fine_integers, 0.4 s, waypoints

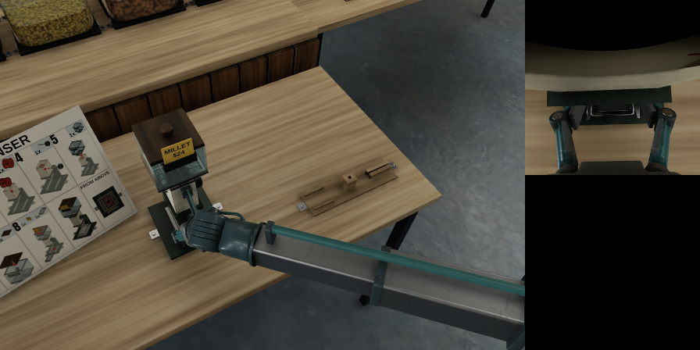R 821 559 814, 58 -1 -82, -2 -100 0, 70. Base. Camera 263 692 1750, 53 -30 -79, -49 -87 1
82061,55882,81431,29905,-260,9510,7006,0,0,0

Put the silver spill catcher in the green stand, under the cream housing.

79569,56006,83113,29905,-257,9514,7008,-2,-18,2
